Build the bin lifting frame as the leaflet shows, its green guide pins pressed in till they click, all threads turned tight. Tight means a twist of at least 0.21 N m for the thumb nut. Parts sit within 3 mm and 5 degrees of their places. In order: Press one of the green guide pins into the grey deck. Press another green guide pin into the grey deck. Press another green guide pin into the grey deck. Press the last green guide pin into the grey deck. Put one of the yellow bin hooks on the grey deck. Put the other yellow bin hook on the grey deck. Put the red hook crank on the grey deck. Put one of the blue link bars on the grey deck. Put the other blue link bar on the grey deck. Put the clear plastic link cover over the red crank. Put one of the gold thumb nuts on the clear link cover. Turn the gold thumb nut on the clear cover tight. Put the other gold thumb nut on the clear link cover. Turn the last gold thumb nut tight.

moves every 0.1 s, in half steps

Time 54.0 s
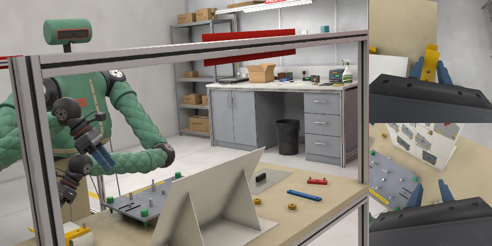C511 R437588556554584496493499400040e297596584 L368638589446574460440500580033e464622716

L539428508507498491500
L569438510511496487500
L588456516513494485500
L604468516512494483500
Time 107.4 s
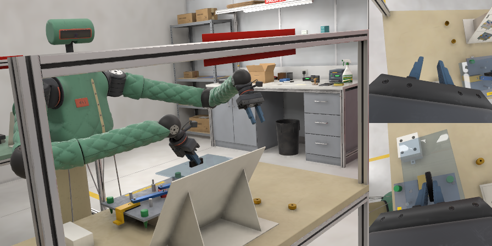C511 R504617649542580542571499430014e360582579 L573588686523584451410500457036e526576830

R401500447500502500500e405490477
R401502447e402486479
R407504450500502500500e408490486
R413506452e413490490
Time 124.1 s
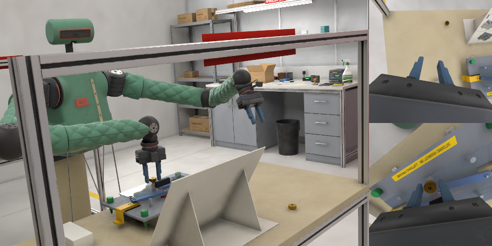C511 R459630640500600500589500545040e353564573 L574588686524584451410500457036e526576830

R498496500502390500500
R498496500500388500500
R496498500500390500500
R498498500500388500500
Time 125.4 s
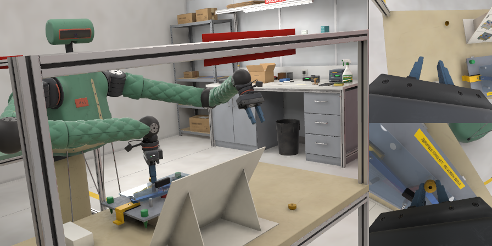C511 R459630640500600500477500597027e354558572 L574588686524584451410500457036e526576830

hold
R496496500500508500500
R496496500500544500500
R496498500500582500500
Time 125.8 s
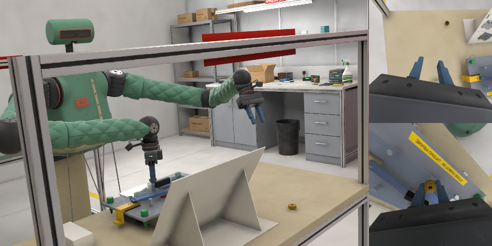C511 R459630640500600500499500600027e354559572 L574589686523584451410500457036e526576830

R496498500500600500500
R496498500500604500500
R496498500500604500500e504516504
R496498502500606500500
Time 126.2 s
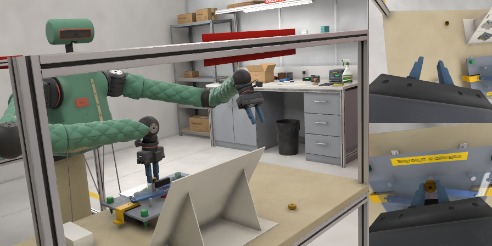C511 R459630640500600500569500572027e353562572 L573588686524584451410500457036e526576830

R496498502500606500500
R498498502500604500500
R498498502500604500500
R498498502500604500500e509518505
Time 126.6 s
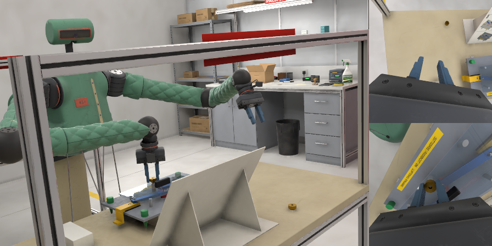C511 R459630640500600500600500502027e352566573 L573588685524584451410500457036e526576830

R498498502500602500500
R498498502500604500500
R500498502500606500500
R500498502500604500500
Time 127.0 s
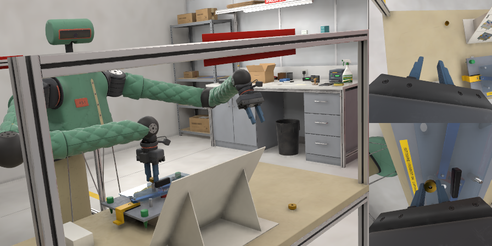C511 R459630640500600500573500432027e351570574 L573588685524584451410500457036e526576830

R500498502500602500500
R500498502500606500500e509520507
R502498502500604500500
R502498502500604500500
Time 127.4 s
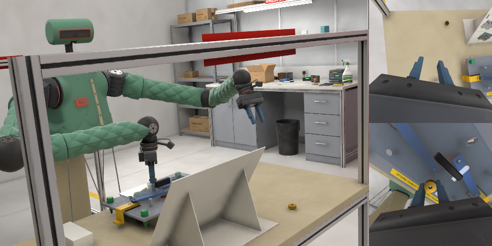C511 R459630640500600500504500400027e351574575 L573588685524584451410500457036e526576830

R502498500500602500500
R502498500500606498500
R502498500500606498500e505522508
R502498500500604500500
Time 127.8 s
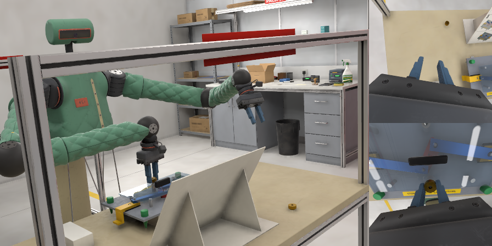C511 R459630640499600500432500426027e350579576 L573588686524584451410500457036e526576830

R502498498500606498500
R502498498498604498500
R500498498498606500500
R500498498500602500500e507522509
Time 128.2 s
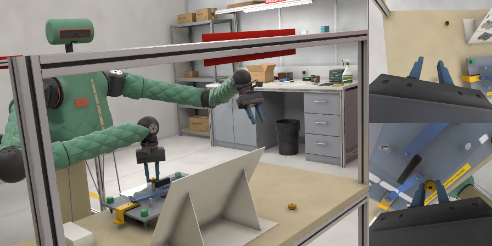C511 R459630640500600500400500495027e350584577 L574589686523584451410500457036e526576830

R500498498498606500500
R500498498498598500500
R500496498500562500500
hold
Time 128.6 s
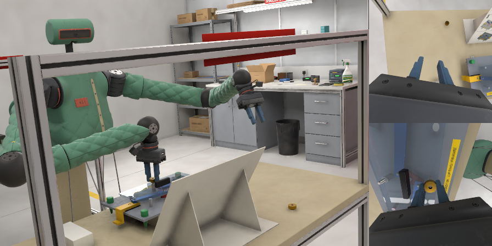C511 R459630640500600500413500549027e349588579 L574588686523584451410500457036e526576830

R498496498
hold
R498496498500500500513
hold
hold
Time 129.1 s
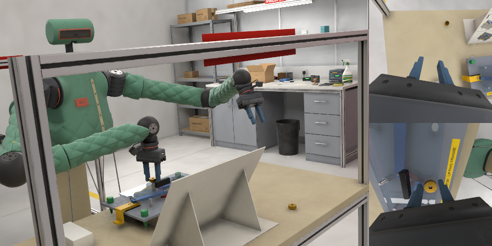C511 R459630640500600500413500550040e349588579 L574588686524584451410500457036e526576830

hold
R498498500500492500500
R498498500500454500500
R498498500500412498500
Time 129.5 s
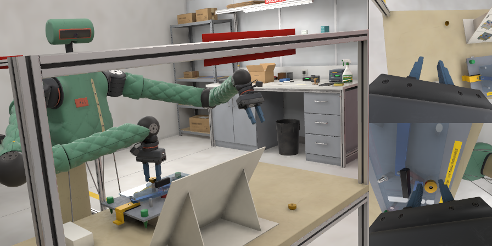C511 R459630640499600500407499537040e350587579 L574588686524584451410500457036e526576830

R498498500500390498500
R496498500500388500500e511472493
R496496500500386500500
R498496500500390500500
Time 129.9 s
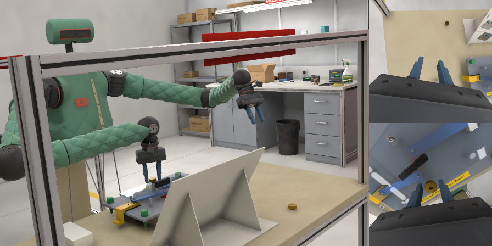C511 R459630640500600500410500457040e350581577 L574588686524584451410500457036e526576830

R498498500500388500500
R498498500500388500500
R498496500500388500500e512476495
R496496500500390500500
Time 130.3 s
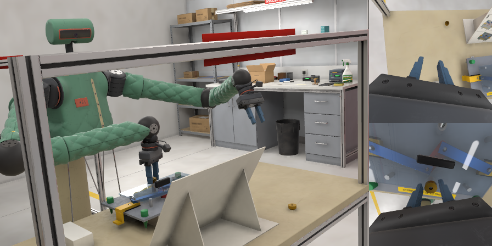C511 R459630640500600500470499405040e351577575 L574589686524584451410500457036e526576830

R496496500502386500500
R498498500502388500500
R498498498500386500500e512478497
R498498500500390500500
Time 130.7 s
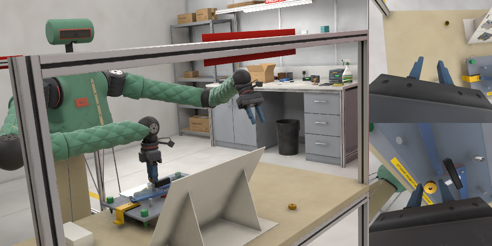C511 R459630640500600500543500410040e352572574 L573588686524584451410500457036e526576830

R498496500502388500500
R496496500502388500500
R496498500500388500500
R498498500500390498500e512480499
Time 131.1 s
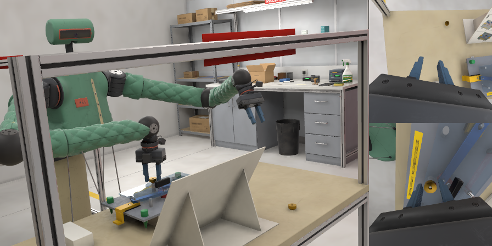C511 R459630640500600500598500480040e352568573 L574588686524584451410500457036e526576830

R498498500500388500500
R496496500500388500500
R498498500500386500500
R498496500500388500500
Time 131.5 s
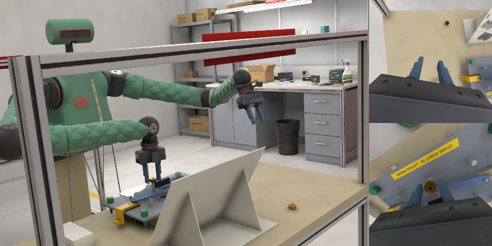C511 R459630640500600500581500559040e353563573 L574588686524584451410500457036e526576830

R498496500500386500500
R496498500500390500500e510484499
R496498500500390500500
R498496500500396500500
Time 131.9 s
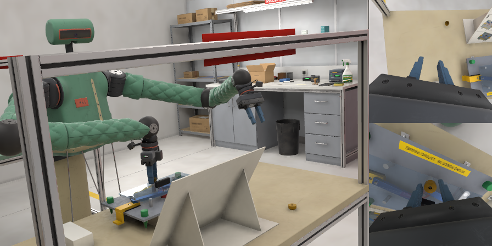C511 R459630640500600500510500600040e353559572 L574588686524584451410500457036e526576830

R498498500500434500500
R498498500500476500500
hold
hold
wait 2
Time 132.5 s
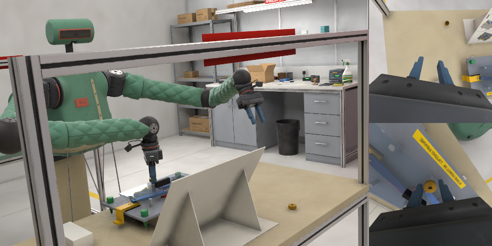C511 R459630640500600500480500598040e354559572 L574588686524584451410500457036e526576830

R498496498
hold
R496498498
hold
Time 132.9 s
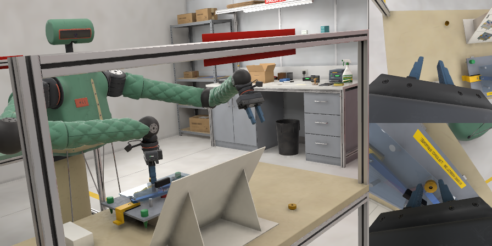C511 R459630640500600500481500598040e353558572 L574588686524584451410500457036e526576830

hold
hold
R498498500500500500460
hold
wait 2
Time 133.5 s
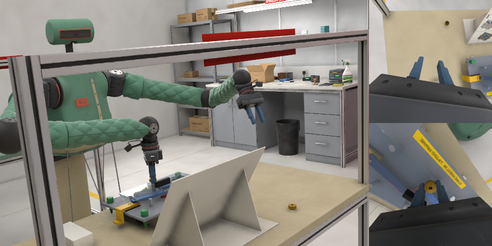C511 R459630640500600500480500598027e353559572 L574588686524584451410500457036e526576830

hold
hold
R498496498500524500500
R498496498500570500500
R498496498500602500500e506512503
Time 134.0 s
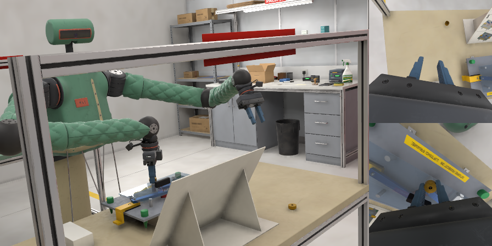C511 R459630640500600500513500599027e353560572 L574589686523584451410500457036e526576830

R498496498500612500500
R498496498500612500500
R498496498500612500500
R498496498500616500500
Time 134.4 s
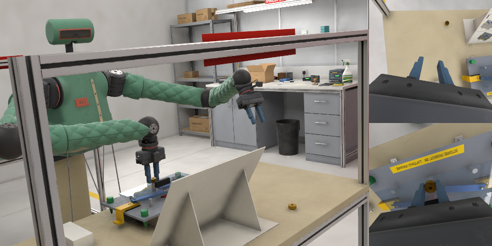C511 R459630640500600500582500557027e352563572 L574588686524584451410500457036e526576830

R498496498500614500500
R498496500500612500500e507520505
R498496500500612500500
R498496500500614500500
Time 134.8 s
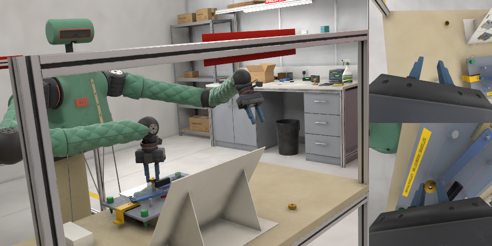C511 R459630640500600500597500477027e352567573 L574588686524584451410500457036e526576830

R498496498500612500500e507518505
R498496498500612500500
R498496498500614500500
R498496498500614500500
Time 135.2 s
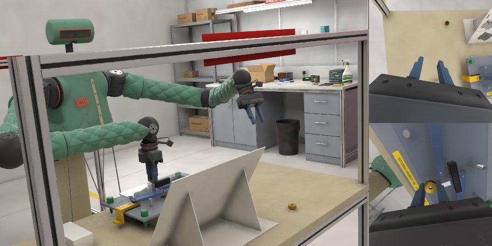C511 R459630640500600500557500418027e351571574 L574588686524584451410500457036e526576830

R500496498500612500500
R500496498500610500500
R500496498500612500500e507522507
R500496498500614500500
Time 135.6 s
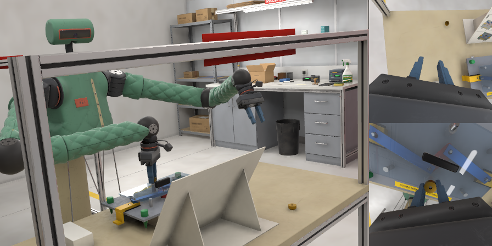C511 R459630640500600500477500403027e350576575 L573588686524584451410500457036e526576830

R500496498500612500500
R500496498500610500500
R500496498500614500500e507524509
R500496498500614500500
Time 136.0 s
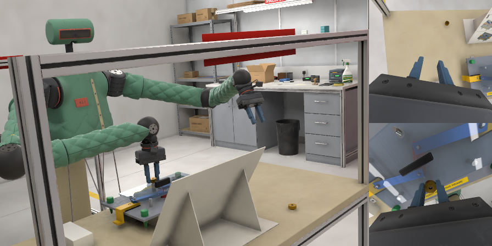C511 R459630640500600500412500452027e350581576 L574588686523584451410500457036e526576830

R498496498500612500500
R498496498498614500500
R498496498498612500500
R498496498500586500500e507520509
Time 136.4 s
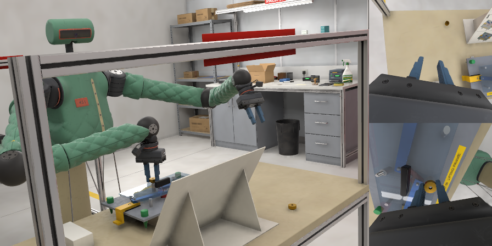C511 R459630640500600500409500540027e349587578 L574589686523584451410500457036e526576830

R498496498500544500500
hold
hold
R498496498500498500513
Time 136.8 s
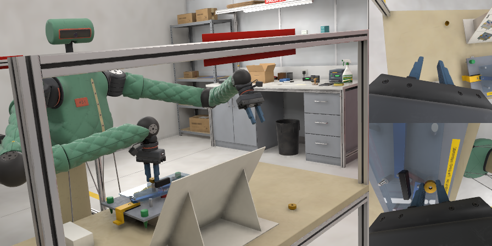C511 R459630640500600500414500550027e349588579 L574588686524584451410500457036e526576830

hold
hold
hold
R498498500500492500500
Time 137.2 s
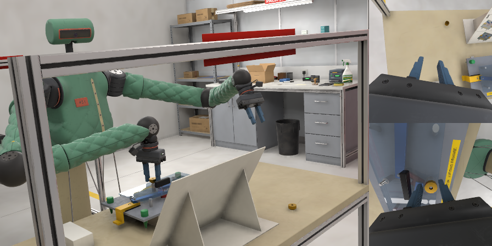C511 R459630640500600500413500549040e349588579 L574589685523584451410500457036e526576830

R498498500500454500500
R498498500500412500500
R496496500500392500500
R496498500500386500500
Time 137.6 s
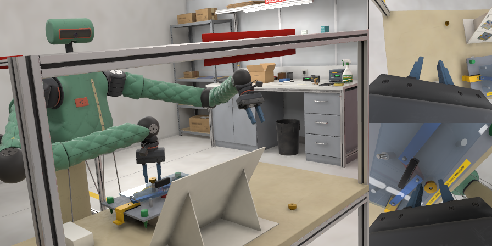C511 R459630640500600500401500488040e350584578 L574588686524584451410500457036e526576830

R498496500500390500500e511474493
R498498500500386500500
R498496500502386500500
R498498502502388500500
